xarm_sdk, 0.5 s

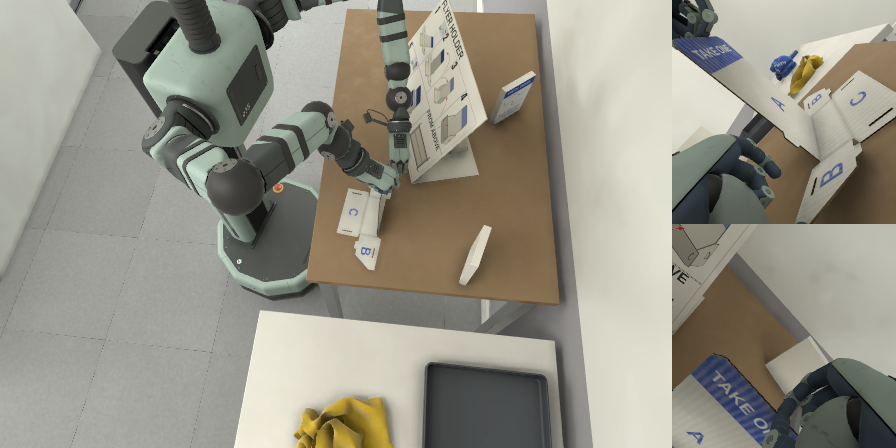R 486 -72 194, 3 1 -100, 99 11 3, 0, tips 15 37 88, 16 46 88, 5 38 52, -8 36 47. L 474 68 37, 9 -31 -95, -42 85 -32, 28, tips 13 -11 91, 13 -67 91, 5 -37 62, -8 -34 56. Base. Camera 636 -551 1110, -21 36 -91, 92 39 -7
right.set_servo_cartesian([485.8, -71.8, 194.3, 178.4, -0.1, 96.6])
right.set_gripper_position(0)
right.move_thumb(15.3, 36.5, 88.0)
right.move_index(16.2, 45.7, 88.0)
right.move_middle(5.2, 37.5, 52.5)
right.move_ring(-8.3, 35.8, 46.9)
left.set_servo_cartesian([474.3, 67.6, 37.1, -161.5, -3.1, -155.0])
left.set_gripper_position(300)
left.move_thumb(13.0, -11.0, 90.6)
left.move_index(12.9, -67.5, 91.5)
left.move_middle(5.1, -36.6, 62.4)
left.move_ring(-8.5, -33.8, 55.6)
base.move(0.0, 0.0, 0.0)

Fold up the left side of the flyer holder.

right.set_servo_cartesian([485.3, -72.4, 188.9, 178.8, 0.0, 96.8])
right.move_thumb(16.6, 45.4, 83.0)
right.move_index(16.9, 39.0, 86.4)
right.move_middle(5.2, 37.6, 52.4)
right.move_ring(-8.3, 35.9, 46.8)
left.set_servo_cartesian([479.5, 39.7, 77.7, -146.0, -10.6, -152.3])
left.set_gripper_position(282)
left.move_thumb(14.6, -13.2, 90.0)
left.move_index(13.2, -67.8, 91.5)
left.move_middle(5.3, -36.6, 63.0)
left.move_ring(-8.5, -33.0, 55.7)
base.move(0.1, -0.1, 0.0)
